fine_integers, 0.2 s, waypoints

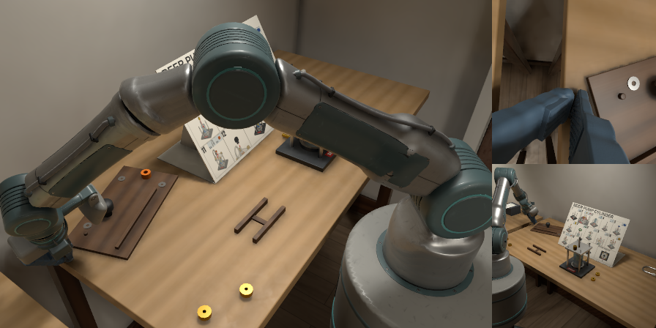R 587 434 17, 37 -18 -91, -12 -98 15, 3. Base. Camera -65 611 695, 52 -58 -62, -75 -66 0
58669,43419,1683,29114,-1277,5767,318,0,0,0

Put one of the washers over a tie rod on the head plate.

56490,42696,1629,28860,-3248,5019,659,-3,2,0
